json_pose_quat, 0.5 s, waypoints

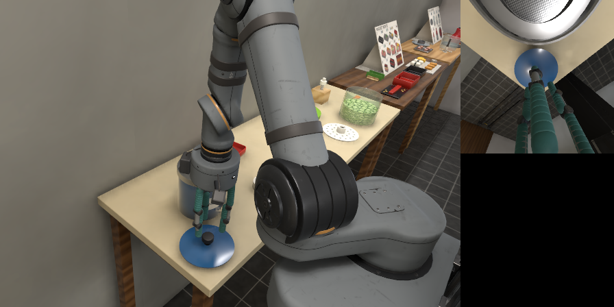R 396 15 882, 1 0 -100, 0 -100 0, 50. Base. Camera 28 469 1462, 49 -68 -54, -76 -64 11
{"arm": {"position": [0.396, 0.015, 0.882], "rotation": [0.002, 1.000, 0.000, 0.006], "gripper": 0.050}, "base": [0.000, 0.000, 0.000]}

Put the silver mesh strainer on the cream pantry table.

{"arm": {"position": [0.415, -0.003, 0.962], "rotation": [0.003, 1.000, 0.000, 0.001], "gripper": 0.034}}
